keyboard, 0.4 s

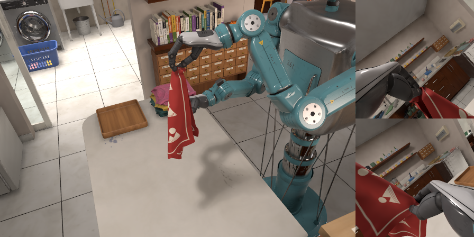R -28 611 789, -34 18 -92, -94 0 35, 0, tips 15 46 121, 19 58 125, 4 55 123. L -28 358 705, -57 82 -4, 81 57 15, 0, tips 15 -41 124, 16 -56 125, 3 -53 124. Base. Camera 899, -4 61 79, 100 7 0

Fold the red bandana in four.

R> middle 0 -1 0
